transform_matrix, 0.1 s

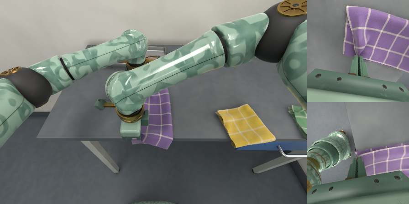R 358 58 901, 0 1 -100, 100 1 0, 3. L 551 58 895, 0 1 -100, -100 -1 0, 3. Base. Head 0 52. Camera 158 0 1325, 62 0 -79, 0 -100 0
right matrix: -0.008 1.000 -0.001 0.358 1.000 0.008 0.007 0.058 0.007 -0.001 -1.000 0.901; gripper: 0.003
left matrix: 0.007 -1.000 0.001 0.551 -1.000 -0.007 0.007 0.058 -0.007 -0.001 -1.000 0.895; gripper: 0.003
base: 0.000 0.000 0.000
head: -0.002 0.908

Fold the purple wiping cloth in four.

right matrix: -0.008 1.000 -0.002 0.357 1.000 0.008 0.007 0.059 0.007 -0.002 -1.000 0.900; gripper: 0.022
left matrix: 0.007 -1.000 0.001 0.552 -1.000 -0.007 0.007 0.059 -0.007 -0.001 -1.000 0.896; gripper: 0.022
head: -0.001 0.908
